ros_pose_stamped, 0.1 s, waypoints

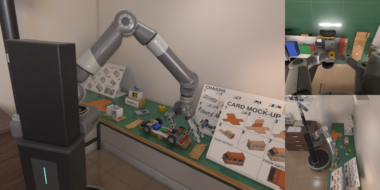R 206 -530 66, 0 1 -100, -45 -89 -1, 16, tips 0 -22 158, 30 110 168, 0 17 160, -30 113 167. Base. Camera -641 -450 539, 93 15 -33, 19 -98 7
pose: {position: {x: 0.2061, y: -0.5300, z: 0.0660}, orientation: {x: -0.973, y: 0.232, z: 0.000, w: 0.005}}
gripper: {position: 0.0161}
thumb: {thumb_x: 0.0000, thumb_y: -0.0224, thumb_z: 0.1584}
index: {index_x: 0.0303, index_y: 0.1098, index_z: 0.1683}
middle: {middle_x: 0.0000, middle_y: 0.0169, middle_z: 0.1603}
ring: {ring_x: -0.0303, ring_y: 0.1130, ring_z: 0.1668}
base: {forward: 0.0000, left: 0.0000, turn_left: 0.000}

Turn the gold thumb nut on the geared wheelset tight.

pose: {position: {x: 0.2062, y: -0.5294, z: 0.0658}, orientation: {x: -0.795, y: 0.607, z: 0.006, w: 0.004}}
gripper: {position: 0.0018}
thumb: {thumb_x: 0.0000, thumb_y: -0.0120, thumb_z: 0.1524}
index: {index_x: 0.0303, index_y: 0.1043, index_z: 0.1712}
middle: {middle_x: 0.0000, middle_y: -0.0007, middle_z: 0.1509}
ring: {ring_x: -0.0303, ring_y: 0.1062, ring_z: 0.1705}
base: {forward: 0.0000, left: -0.0001, turn_left: 0.000}
